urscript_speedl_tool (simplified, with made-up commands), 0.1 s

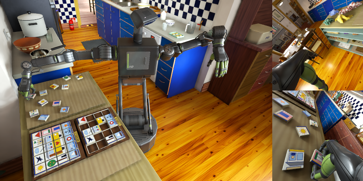R -721 803 895, 1 100 0, 2 0 -100, 32, tips 16 14 109, 15 80 110, 7 43 74, -10 40 66, -21 39 60. L 486 502 852, 0 100 0, -10 0 100, 96, tips 15 12 123, 21 -106 124, 4 -106 125, -13 -107 122, -28 -104 102. Base. Camera 813, 3 62 78, 100 -4 0

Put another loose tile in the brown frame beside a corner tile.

right: speedl(in_tool([0.000, 0.000, 0.000, 0.00, 0.00, 0.00]), a=5)
right: rq_move(188)
right: set_thumb([0.000, 0.010, 0.000])
right: set_index([0.000, 0.000, 0.000])
right: set_middle([0.000, 0.000, 0.000])
right: set_ring([0.000, 0.000, 0.000])
right: set_little([0.000, 0.000, 0.000])
left: speedl(in_tool([0.000, 0.000, 0.000, 0.00, 0.00, 0.00]), a=5)
left: rq_move(0)
left: set_thumb([0.000, 0.000, 0.000])
left: set_index([0.000, 0.000, 0.000])
left: set_middle([0.000, 0.000, 0.000])
left: set_ring([0.000, 0.000, 0.000])
left: set_little([0.000, 0.000, 0.000])
set_base([0.000, 0.000, 0.00])
